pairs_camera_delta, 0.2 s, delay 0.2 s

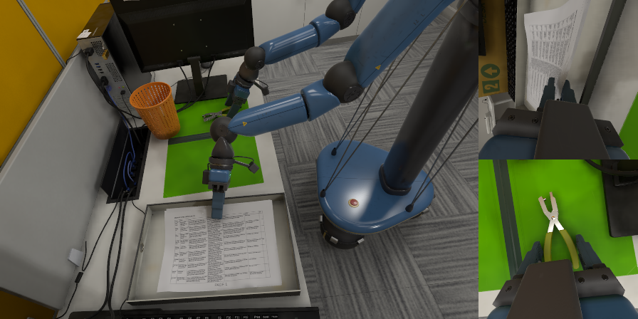R -37 -193 1036, -40 63 66, -10 -75 65, 68. L -59 145 730, -8 99 10, 5 -9 99, 16. Base. Camera 1436, -11 -63 -76

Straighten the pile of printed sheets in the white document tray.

R: position x=+2 y=-5 z=-6 grip=+11 | L: position x=+0 y=-4 z=-1 | base forward=+0 left=+0 turn_left=+0.0
